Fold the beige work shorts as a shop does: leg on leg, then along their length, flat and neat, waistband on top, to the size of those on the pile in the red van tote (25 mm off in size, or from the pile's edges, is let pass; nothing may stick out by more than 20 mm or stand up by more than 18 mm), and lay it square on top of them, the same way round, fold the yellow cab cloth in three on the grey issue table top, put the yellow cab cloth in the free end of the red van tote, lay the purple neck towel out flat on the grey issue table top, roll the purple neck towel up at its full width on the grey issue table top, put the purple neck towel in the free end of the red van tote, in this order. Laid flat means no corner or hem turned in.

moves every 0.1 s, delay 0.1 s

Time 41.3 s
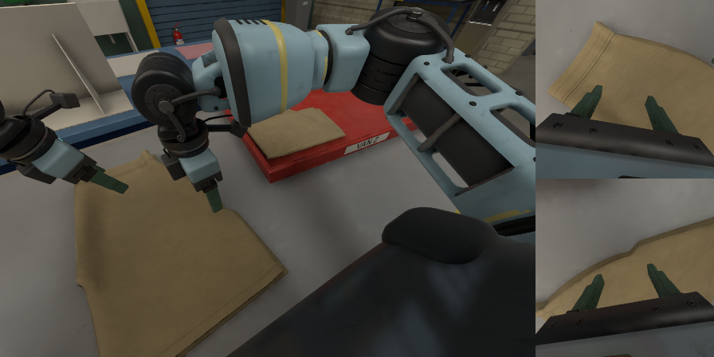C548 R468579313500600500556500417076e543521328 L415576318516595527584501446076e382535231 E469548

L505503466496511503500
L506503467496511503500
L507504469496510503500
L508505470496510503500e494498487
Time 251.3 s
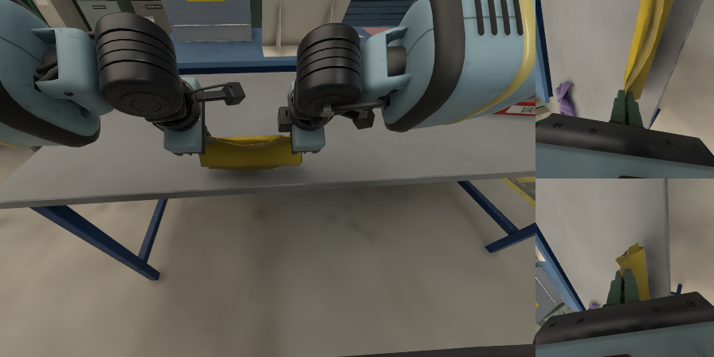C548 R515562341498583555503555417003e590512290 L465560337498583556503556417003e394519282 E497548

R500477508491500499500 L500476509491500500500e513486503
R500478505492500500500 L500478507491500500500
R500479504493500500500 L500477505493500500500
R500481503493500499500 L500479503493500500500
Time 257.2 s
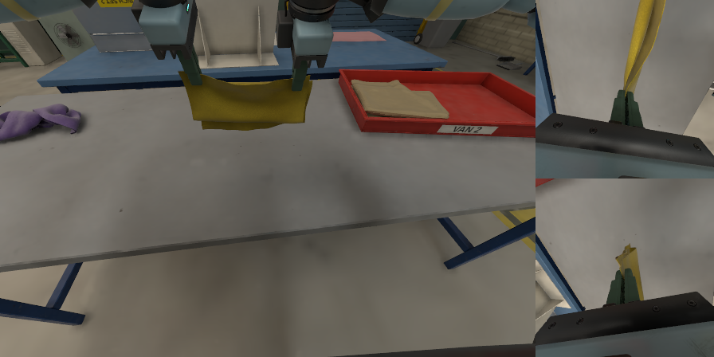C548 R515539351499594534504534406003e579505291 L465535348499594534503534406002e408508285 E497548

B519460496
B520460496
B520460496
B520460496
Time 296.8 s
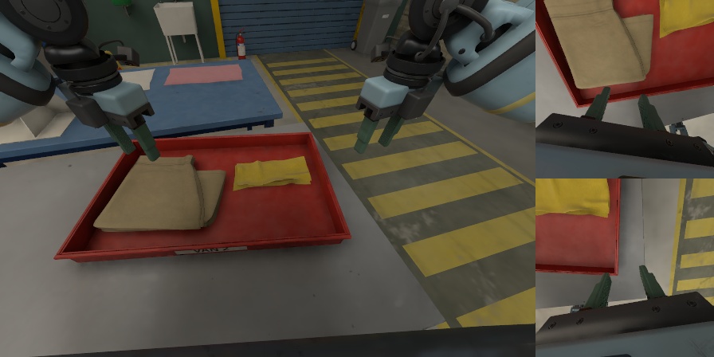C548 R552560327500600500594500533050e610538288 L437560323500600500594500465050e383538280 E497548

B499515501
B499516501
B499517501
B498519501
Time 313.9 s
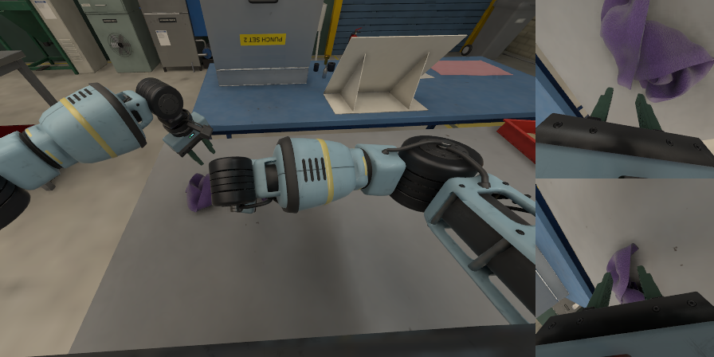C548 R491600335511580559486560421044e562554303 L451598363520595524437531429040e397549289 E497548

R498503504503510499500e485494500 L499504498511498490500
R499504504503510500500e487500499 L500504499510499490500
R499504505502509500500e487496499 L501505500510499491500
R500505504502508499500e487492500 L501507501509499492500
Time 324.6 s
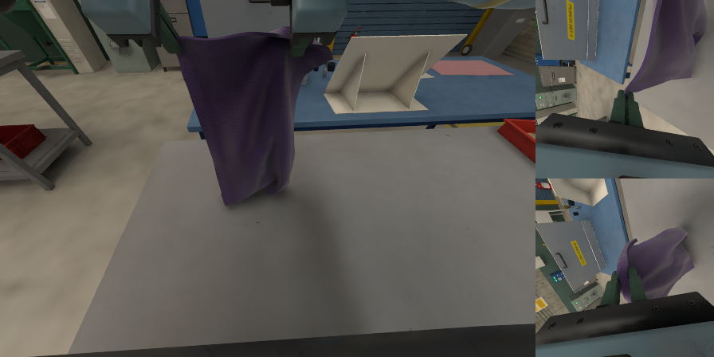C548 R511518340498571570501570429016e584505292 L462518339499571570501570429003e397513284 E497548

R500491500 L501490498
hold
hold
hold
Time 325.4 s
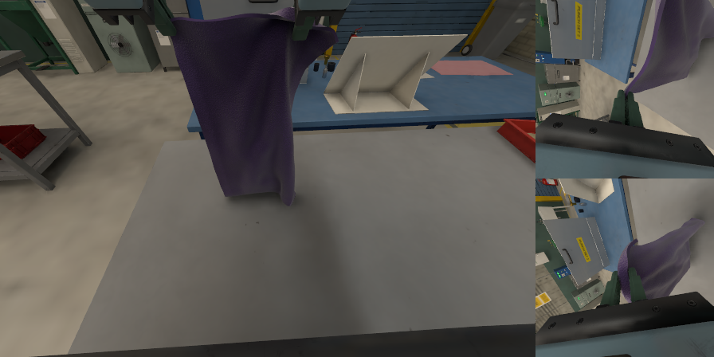C548 R512513340497570572502572431016e584503291 L463513338498570572502572430003e398510283 E497548

hold
hold
hold
hold
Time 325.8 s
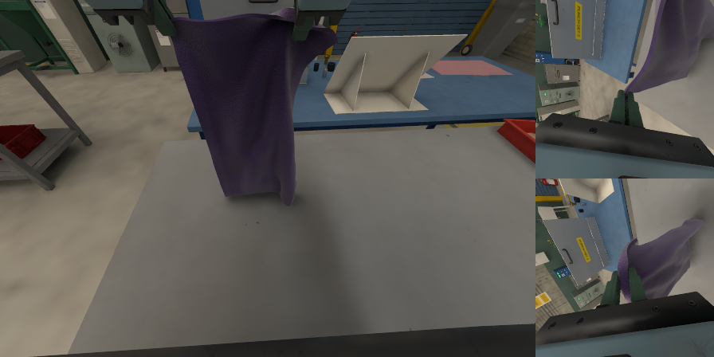C548 R512513340497570572502572431016e584503291 L463513338498570572502572430003e398510283 E497548

hold
hold
hold
hold
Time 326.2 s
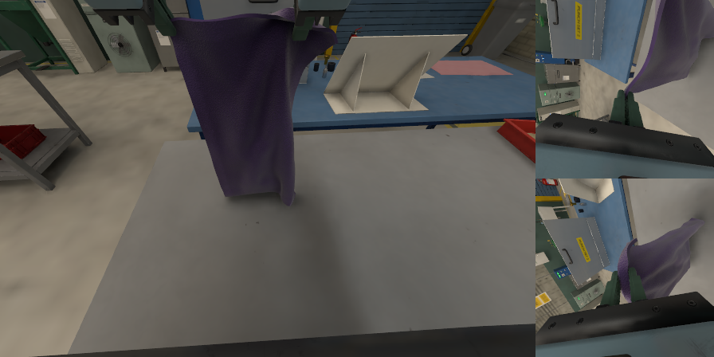C548 R512513340497570572502572430016e584503291 L463513338498570572503572430003e398510283 E497548

hold
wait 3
R500491504501500500500 L499491504501499500500
R500482509 L499482509502499500500
R500474512502500500500 L500474512503500500500
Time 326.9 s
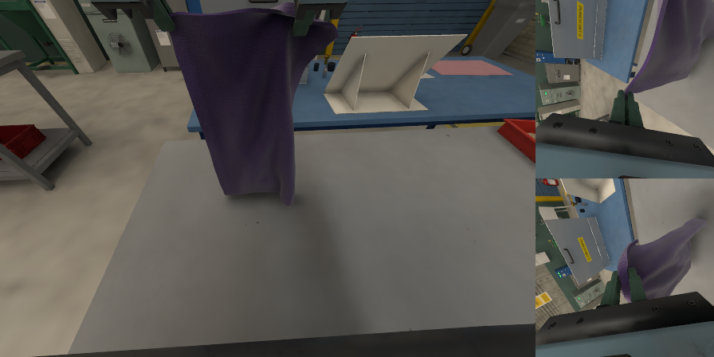C548 R512511341497569572502572431016e584503291 L462511340497569572503572431003e399510283 E497548

R500471514503500500500 L500471513503500501500
R500473512503500500500 L499473513503500501500
R500478510503500500500 L500478510
R500487506 L500488506502500500500
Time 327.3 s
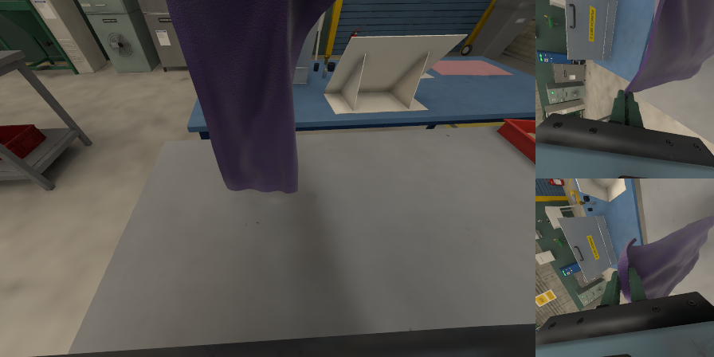C548 R512500347497567574502574433016e580499290 L462500345497567575502575433003e403505283 E497548

hold
hold
hold
hold
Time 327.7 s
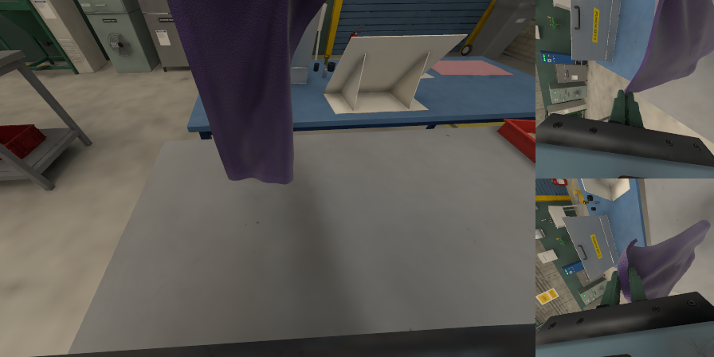C548 R512498348497566575503575434016e580497289 L462498346497566575502576434003e404503283 E497548

hold
hold
hold
hold
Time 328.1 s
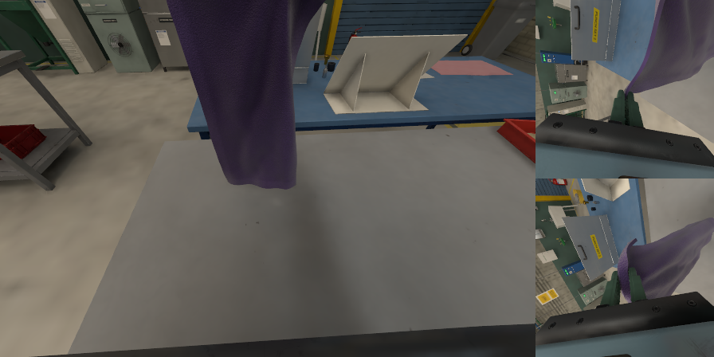C548 R512498348497566575503575434016e580498289 L462498346497566575502575434003e404504283 E497548

hold
hold
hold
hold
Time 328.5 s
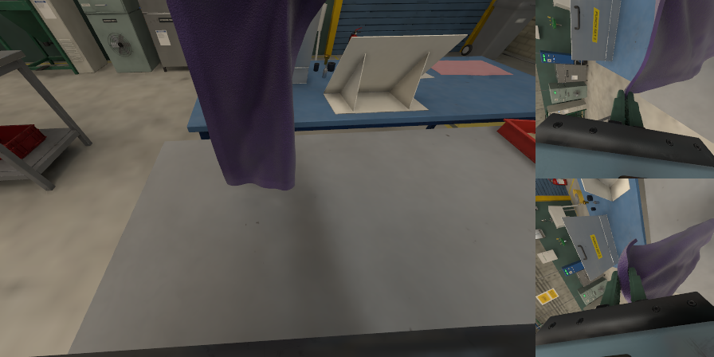C548 R512498348497566575503575434016e580498289 L462498346497566575502575434003e404504283 E497548

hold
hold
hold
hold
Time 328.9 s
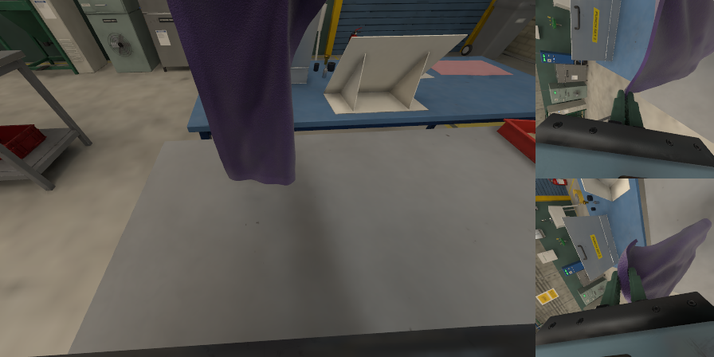C548 R512498348497566575503575434016e580498289 L462498346497566575502575434003e404504283 E497548

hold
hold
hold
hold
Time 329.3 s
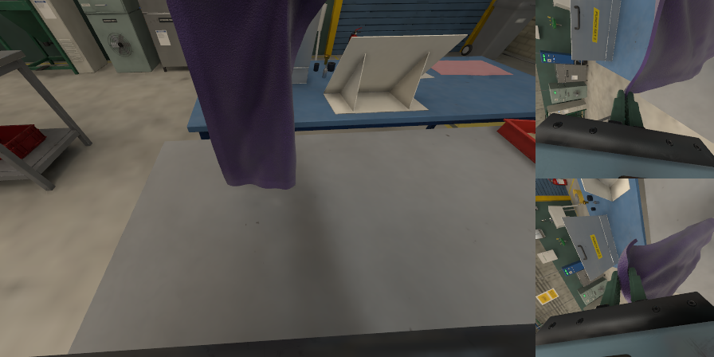C548 R512498348497566575503575434016e580498289 L462498346497566575502575434003e404504283 E497548

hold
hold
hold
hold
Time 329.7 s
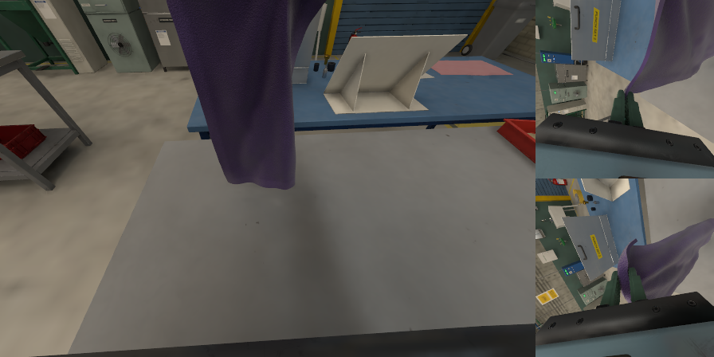C548 R512498348497566575503575434016e580498289 L462498346497566575502575434003e404504283 E497548

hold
R504500506 L504499506
R508500512 L508499512
R512500517501500500500 L512499517501500500500
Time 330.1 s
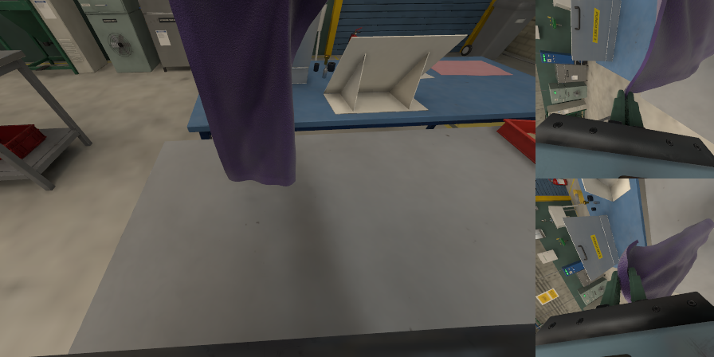C548 R513498349497566575503575434016e580498289 L463497347497566575502575434003e405503284 E497548

R513500518 L513499518
R513500519502500500500 L513499519502500500500
R514500521 L514499520
R515501522 L515499522502500500500
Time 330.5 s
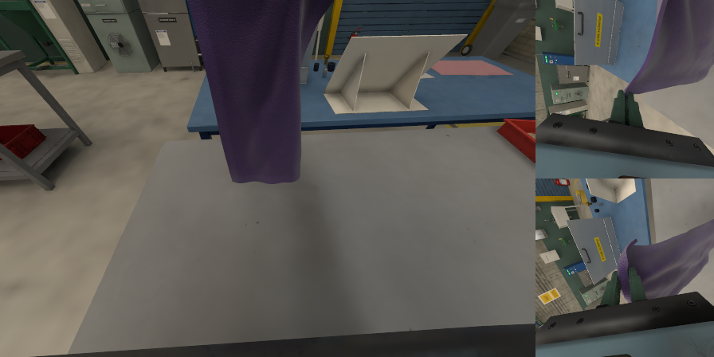C548 R518498357497564576503576436016e582500290 L469497355497565576503576435003e412503286 E497548

R516502522502500500500 L516499522502500500500
R517502522 L517499522502500500500e522496503
R517501522502500500500 L517499522502500500500
R517500522502500501500 L517498521503500500500
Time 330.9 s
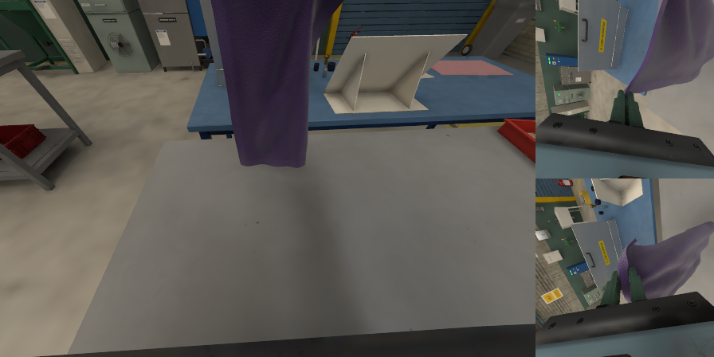C548 R526499366497563577502578437016e585502290 L476497365497563577502577437003e421502288 E497548

R517501521502500501500 L518499521503500500500
R518502521503500500500 L519500521503500500500
R520502521503500500500 L520500521503500500500
R521503521503500500500 L520500521504500501500
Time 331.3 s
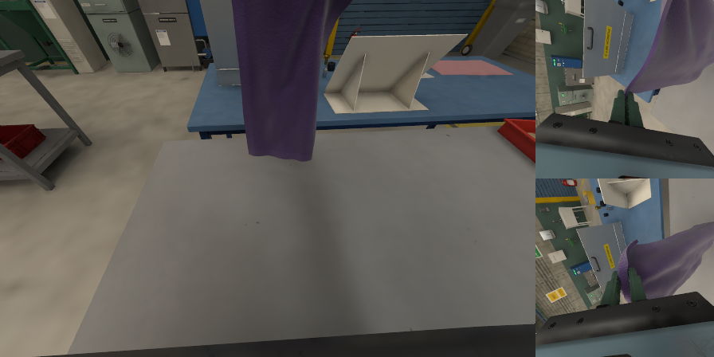C548 R533499376497560580502580440016e587505291 L484497374497561579503580439003e432502289 E497548

R520503520503500500500 L521500520504500500500
R518504519503500500500 L519501518504500500500
R515504517504500500500 L516501516504500500500
R511506514504500500500 L511502513503501500500
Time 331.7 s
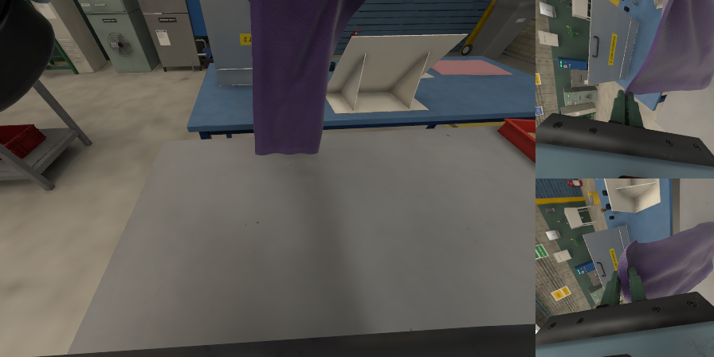C548 R542501384497557582502582443016e590508291 L492497382496557582502582443003e446502289 E497548

R506507510503499500500 L507503510503500500500
R499511506 L500507506
R493514502 L494512503501500500500
R488517500 L487515501
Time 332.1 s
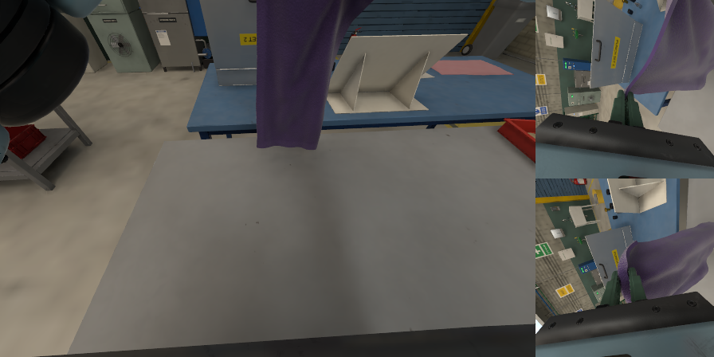C548 R544505388496554584502584446016e592511292 L494499386496554584502584446003e451504289 E497548

R485517498 L485516499
R484512497 L485512497
R485506497 L485507497e478501502
R484502496 L484503497499500500500
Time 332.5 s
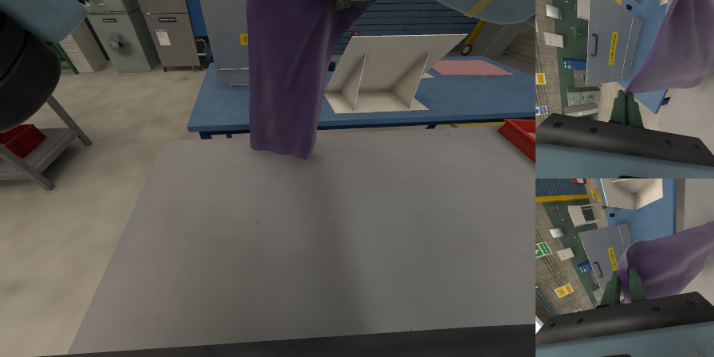C548 R538511387497554584502584446016e591514293 L488505385496554584502584447003e440508292 E497548

R482501496 L483502497
R482501497499500500500 L482502496
R482501497 L481502496
R481501495 L481502496499500500500
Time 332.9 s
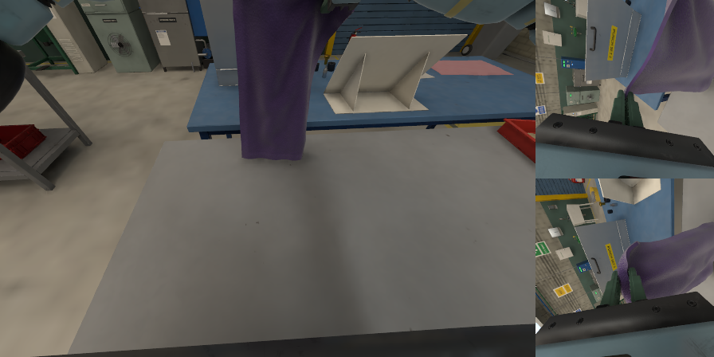C548 R530511386497555584502584445016e587513295 L481506384496554584502584446003e432508292 E497548

R481500495 L481502496
R482500495 L482501496
R482501495 L482501496
R482501495 L482500496
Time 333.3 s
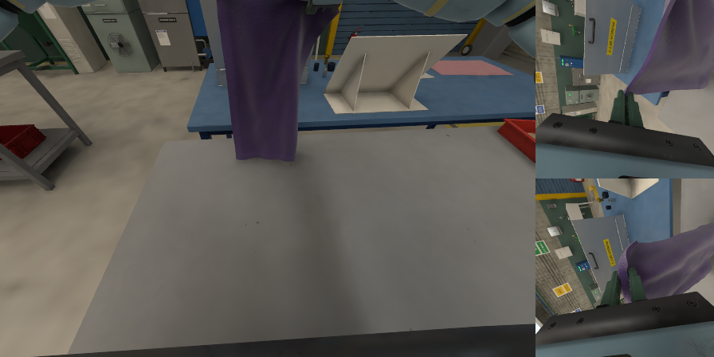C548 R522512384497555584502584445016e582512296 L473507382496555584502584445003e423510292 E497548

R483500496499500500500 L483500495499500500500
R484499496 L484500495
R485500496 L485501496
R487500496 L486501497
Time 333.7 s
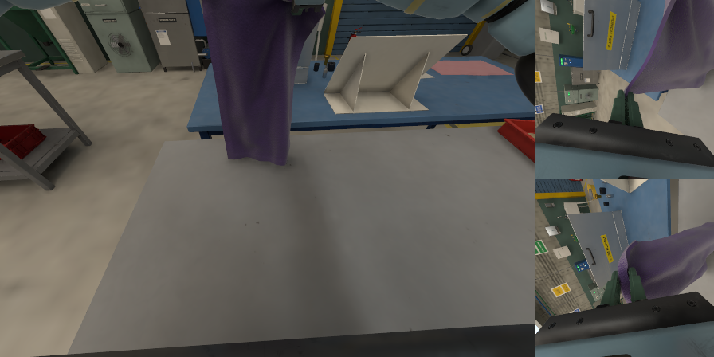C548 R515512382497556583502583444016e576511297 L466507380496555583502583445003e416511291 E497548

R489500497 L489500497
R494500498 L494500498
hold
hold
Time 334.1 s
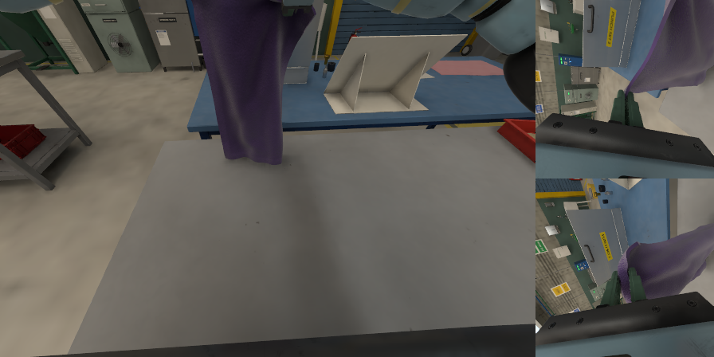C548 R511512381497556583502583444016e573511297 L462507379496556583502583444003e412512290 E497548

hold
hold
hold
hold
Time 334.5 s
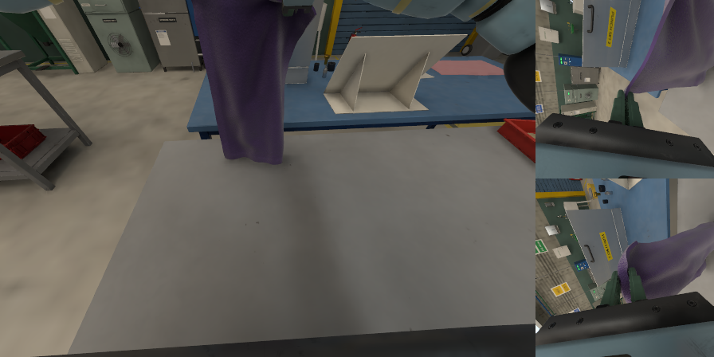C548 R511512381497556583502583444016e573511297 L462507379496556583502583444003e412512290 E497548

hold
hold
hold
hold
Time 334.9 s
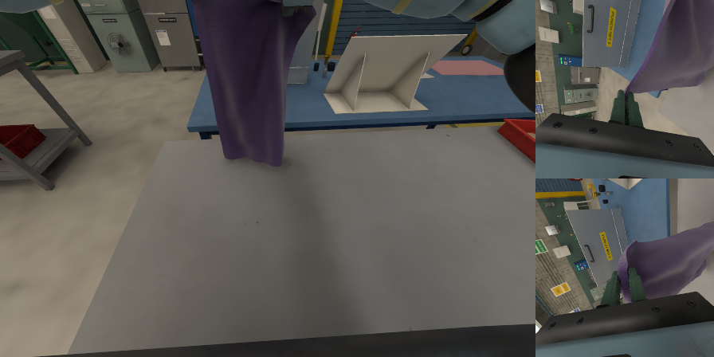C548 R511512381497556583502583444016e573511297 L462507379496556583502583445003e412512290 E497548

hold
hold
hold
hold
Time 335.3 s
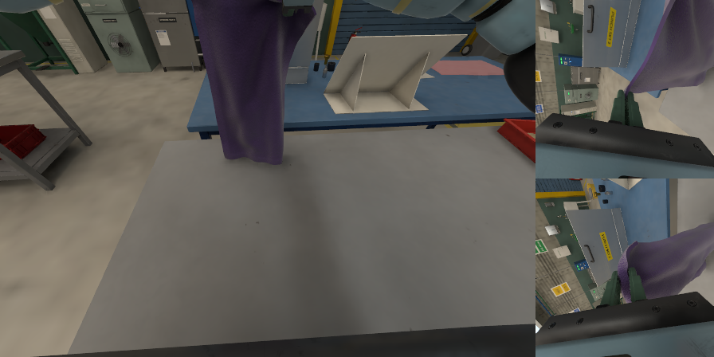C548 R511512381497556583502583444016e573511297 L462507379496556583502583445003e412512290 E497548

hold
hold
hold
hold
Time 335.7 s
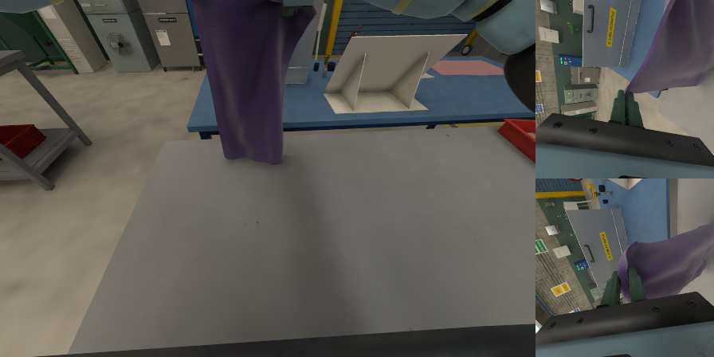C548 R511512381497556583502583444016e573511297 L462507379496556583502583445003e412512290 E497548

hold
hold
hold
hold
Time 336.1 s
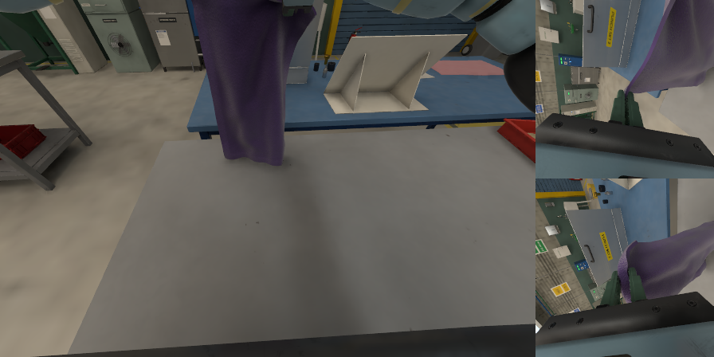C548 R511512381497556583502583444016e573511297 L462507379496556583502583445003e412512290 E497548

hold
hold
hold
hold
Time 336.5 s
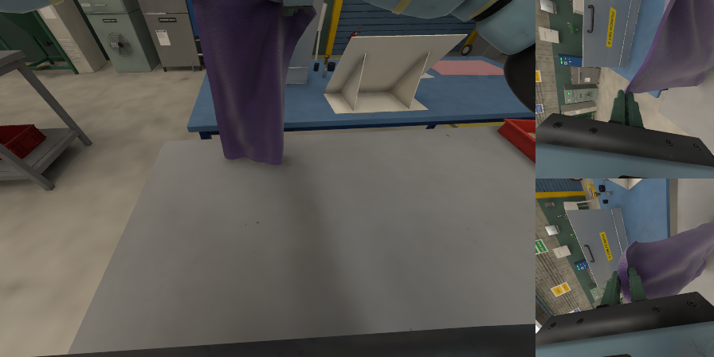C548 R511512381497556583502583444016e573511297 L462507379496556583502583445003e412512290 E497548

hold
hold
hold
R497505498 L497505498
R494510495 L494511496e488503497
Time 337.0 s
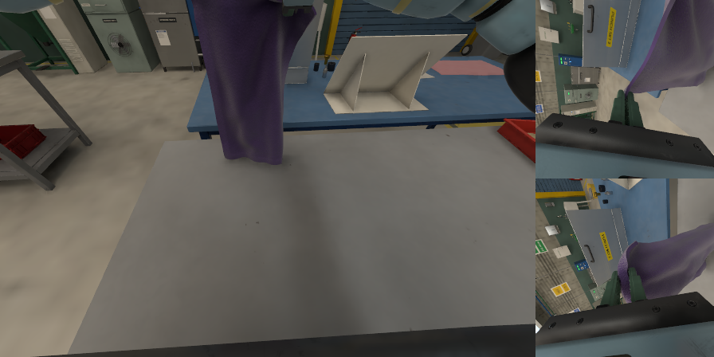C548 R511512381497556583502583444016e573511297 L462507379496556583502583445003e412512290 E497548

R491513493 L491514494
R489512492 L489514493
R485510490499500500500 L486513491499500500500
R482507489 L482510489
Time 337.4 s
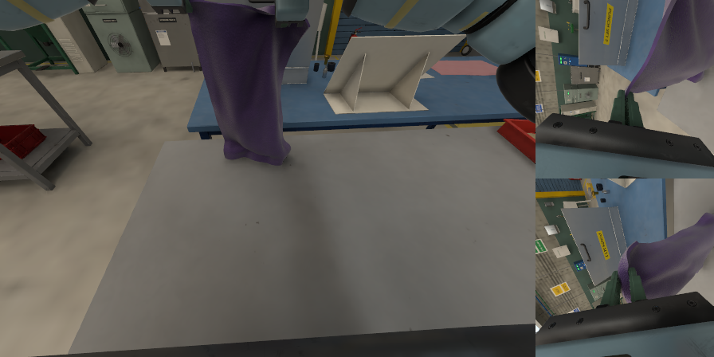C548 R508517379497555583502583445016e573512298 L458512377496555583502583445003e406514289 E497548

R478506486499500500500 L478507487498500499500
R476505485498500500500 L475507485
R476505484 L475507484498500500500
R478505484499500500500 L477508484
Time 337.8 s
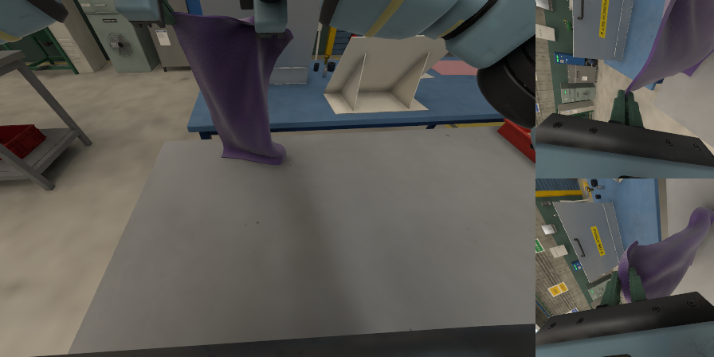C548 R499520373497557582502582443016e567512298 L449516372497557582503582443003e396517285 E497548

R481507483499500500500 L481509483498500500500
R485509481498500500500 L484510481
R488510479498500500500e495497499 L486511479498500500500
R489510478498500500500 L488512478498500500500
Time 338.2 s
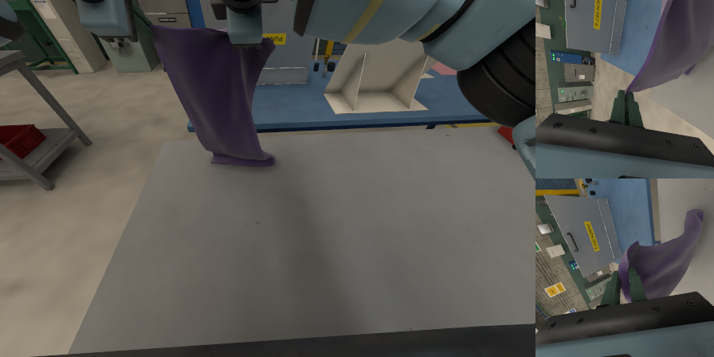C548 R490522366497559581502581441016e562512298 L441520364497558581502581442003e387521280 E497548

R491510478498500500500 L491513478498500500500e483504486
R493511478498500500500 L493512479498500500500e485503487
R495511479 L495511480e488503489
R497510481499500500500 L497511481498500500500
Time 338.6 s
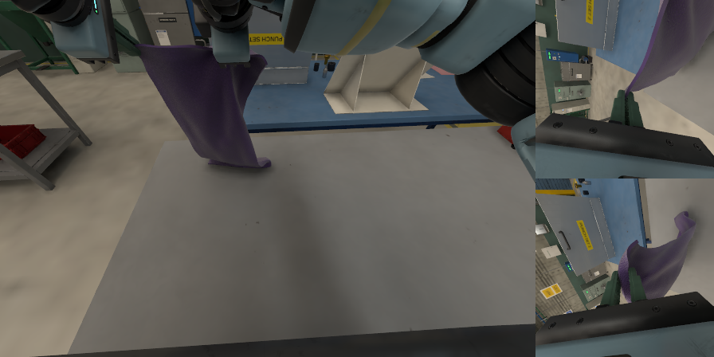C548 R486527357497561579502580439016e561512298 L436525355496560580502580440003e379523274 E497548

R498509484498500500500 L498510483
R499506487 L499507487
R500504493 L499504493
hold
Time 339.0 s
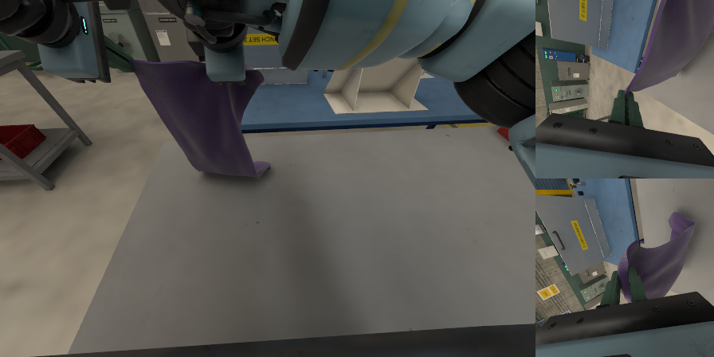C548 R485530350497562578502578438016e562512299 L435529348496562579502579438003e375524271 E497548

R500500500 L500500500
hold
hold
hold
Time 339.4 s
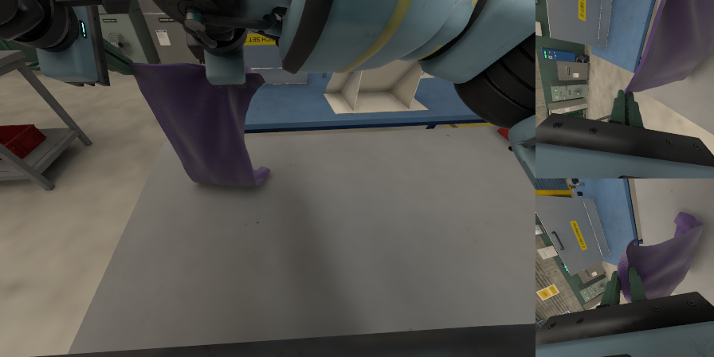C548 R485531349497562578502578438016e562512298 L435529347496562579502579438003e375525270 E497548

hold
R499500500
hold
hold
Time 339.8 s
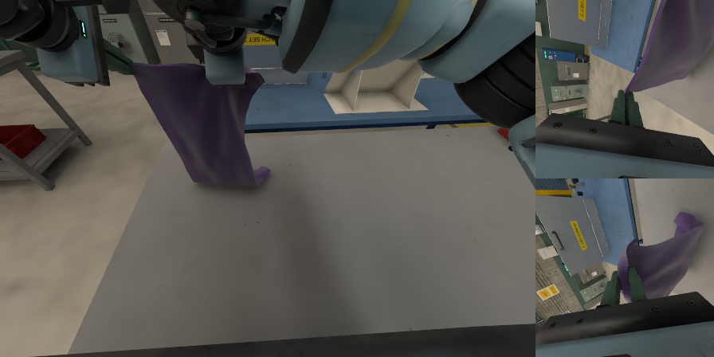C548 R485531349497562578502578438016e562512299 L435529347496562579502579438003e375525270 E497548

hold
hold
hold
hold
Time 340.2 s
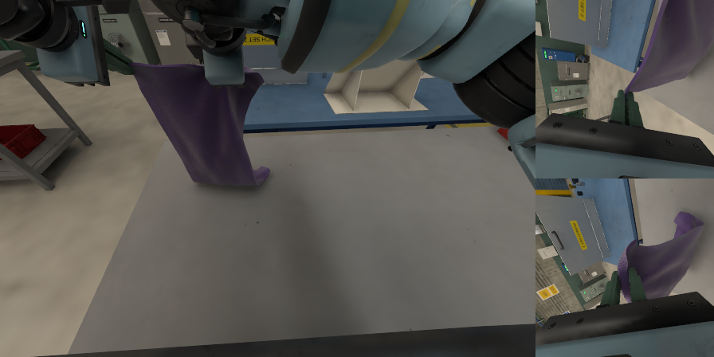C548 R485531349497562578502578438016e562512299 L435529347496562579502579438003e375525270 E497548

hold
hold
hold
hold
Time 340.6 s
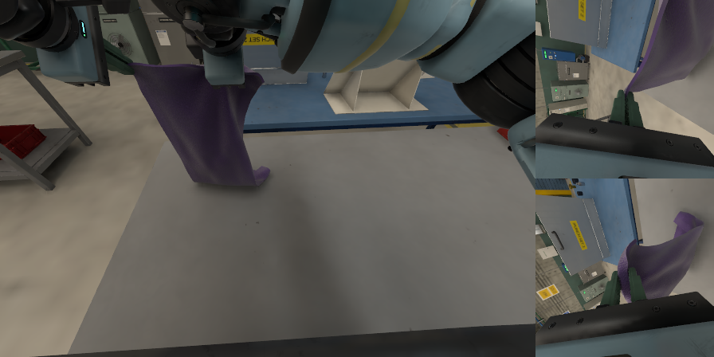C548 R485531349497562578502578438016e562512299 L435529347496562579502579438003e375525270 E497548

hold
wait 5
R500505493 L500506493
R500511486 L500512486
R501517480 L500517480
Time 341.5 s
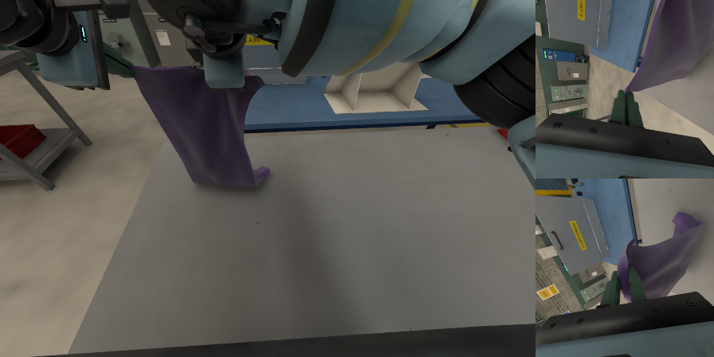C548 R485532347497562578502578438016e562512298 L435531345496562579502579438003e375525270 E497548

R501520477 L501521477499501499500
R501522475 L501523475
R501521476 L500522475
R501518479 L500519479
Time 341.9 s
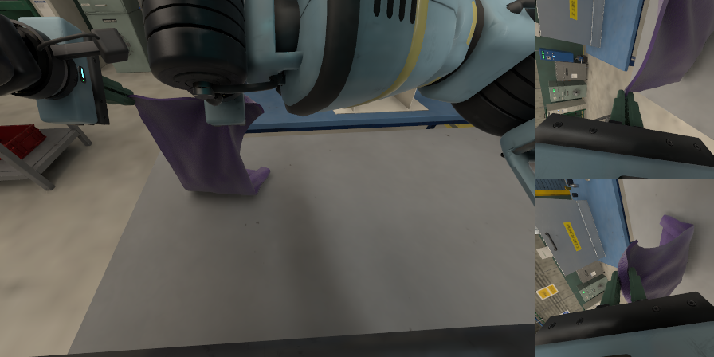C548 R485541337497562579502579438016e563515300 L435540335497562579502579438003e370529266 E497548

R501514483 L501514484
R500508490 L501508491
R500503497 L500503497
hold
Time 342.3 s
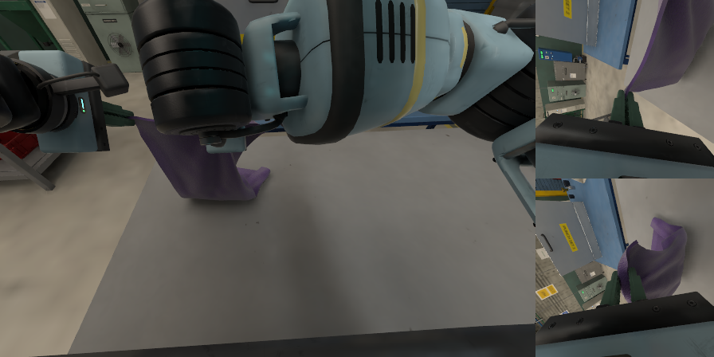C548 R485546331497562579502579438016e563517300 L435545330497562579502579438003e367531263 E497548

L500500500
hold
hold
R500500501 L501500501
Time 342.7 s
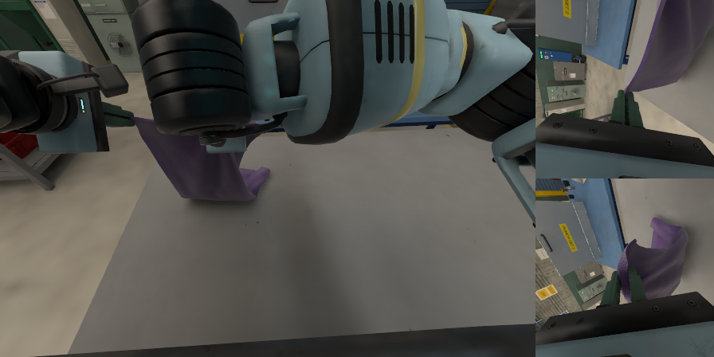C548 R485546332497562578502578438016e563517300 L435545330497562578502578438003e367531262 E497548

R501500502 L501500502 B498501500
R502500504 L501500504 B497502500
R502499504 L501500504e503497502 B495502500
R501499505 L502500505e503496503 B494502500
